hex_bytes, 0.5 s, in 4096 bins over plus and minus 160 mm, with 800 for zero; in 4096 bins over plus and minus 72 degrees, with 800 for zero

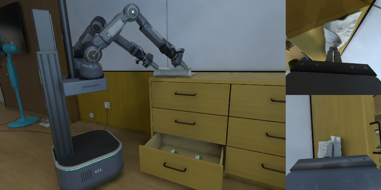R 313 102 1245, 70 64 31, -34 69 -64, 4. L 111 101 1362, 77 60 22, 35 -68 64, 4. Camera 921, -1 24 97, 100 5 0

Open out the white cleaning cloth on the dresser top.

838B467A27607F57AEFED7D34C97AE88E7FB790FF5
